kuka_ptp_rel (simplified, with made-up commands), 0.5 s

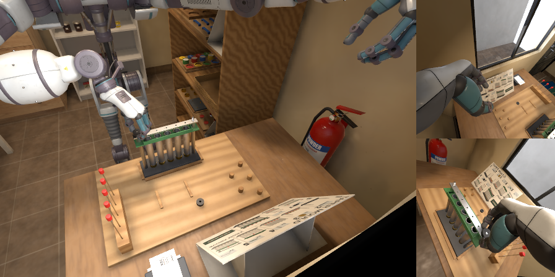R joints 79 42 -84 131 43 -74 58, 511 13 247, 1 -2 -100, 84 54 0, 25, tips 21 35 153, 33 80 154, 9 80 154. L joints 101 37 -19 27 59 -106 -12, 808 541 596, -26 -47 -85, -96 21 18, 42, tips 22 -27 153, 30 -89 155, 6 -89 154. Torso joints 561. Base. Camera 1145 -17 807, -63 32 -71, 41 91 4

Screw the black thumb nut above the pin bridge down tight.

R: PTP_REL {A1 7.50, A2 2.02, A3 -5.75, A4 -9.47, A5 34.93, A6 19.54, A7 -56.34}
R: GRIP(26.8)
R: SET_index({index_x 0.0, index_y -1.1, index_z -0.3})
L: PTP_REL {A1 -0.24, A2 0.11, A3 0.13, A4 0.62, A5 0.12, A6 -0.18, A7 0.31}
